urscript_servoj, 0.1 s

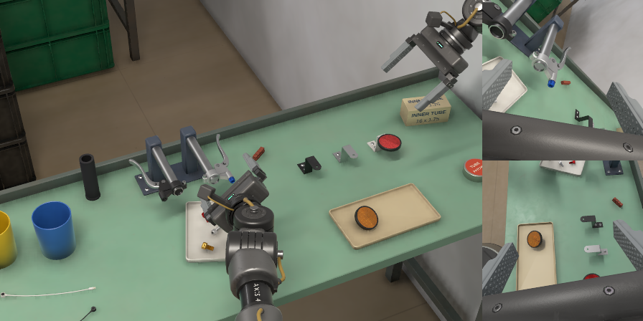R joints 162 20 112 117 71 32 -79, 411 -474 294, 56 48 -68, 75 -64 16, 110. L joints 88 3 -94 75 -14 -17 -47, 690 -190 183, 56 -77 -30, -53 -61 59, 110. Torso joints 617. Camera 252 867 1305, 26 -68 -68, -93 -36 0
servoj([2.8202, 0.3437, 1.9520, 2.0353, 1.2410, 0.5652, -1.3835]) # right
rq_move(0) # right
servoj([1.5404, 0.0606, -1.6435, 1.3163, -0.2364, -0.3017, -0.8179]) # left
rq_move(0) # left
set_torso([0.617])

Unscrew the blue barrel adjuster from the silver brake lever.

servoj([2.8195, 0.3455, 1.9530, 2.0333, 1.2414, 0.5656, -1.3827]) # right
servoj([1.5388, 0.0594, -1.6443, 1.3162, -0.2324, -0.3056, -0.8208]) # left
